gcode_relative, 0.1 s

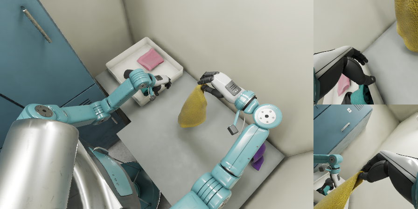R 566 -6 1208, -1 73 -69, -1 69 73, 0, tips 19 36 125, 21 51 126, 7 48 126. L 540 194 933, 0 0 -100, -100 0 0, 52, tips 15 -13 124, 21 -80 125, 4 -81 125. Base. Camera 258 -181 1744, 23 37 -90, 76 -64 -7

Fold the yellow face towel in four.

T1 G91 G1 X7.4 Y11.4 Z-4.3 A-0.4 B-0.3 C-0.4 S0.0
T2 G91 G1 X0.0 Y0.0 Z0.0 A0.0 B0.0 C0.0 S52.6
